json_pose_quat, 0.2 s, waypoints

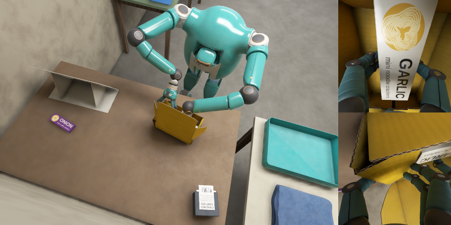R 494 -88 77, 70 8 -71, 8 98 18, 58, tips 0 -42 146, 12 41 145, -12 27 147. L 501 49 19, 0 -2 -100, 100 -1 0, 50, tips 0 37 145, 12 -29 146, -12 -30 146. Base. Camera 1024 154 1146, -44 -18 -88, -46 89 5
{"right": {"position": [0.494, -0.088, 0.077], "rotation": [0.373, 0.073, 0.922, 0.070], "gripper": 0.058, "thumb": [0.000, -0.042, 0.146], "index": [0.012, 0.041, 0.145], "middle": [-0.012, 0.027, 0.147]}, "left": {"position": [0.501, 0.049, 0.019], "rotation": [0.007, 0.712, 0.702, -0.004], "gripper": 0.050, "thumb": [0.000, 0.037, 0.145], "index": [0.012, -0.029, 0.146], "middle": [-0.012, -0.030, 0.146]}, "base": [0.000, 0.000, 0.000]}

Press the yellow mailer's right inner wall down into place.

{"right": {"position": [0.497, -0.089, 0.065], "rotation": [0.365, 0.050, 0.929, 0.046], "gripper": 0.035, "thumb": [0.000, -0.017, 0.140], "index": [0.012, 0.022, 0.144], "middle": [-0.012, 0.013, 0.142]}, "left": {"position": [0.501, 0.050, 0.013], "rotation": [0.005, 0.712, 0.702, -0.004], "gripper": 0.035, "thumb": [0.000, 0.024, 0.143], "index": [0.012, -0.019, 0.144], "middle": [-0.012, -0.019, 0.145]}}
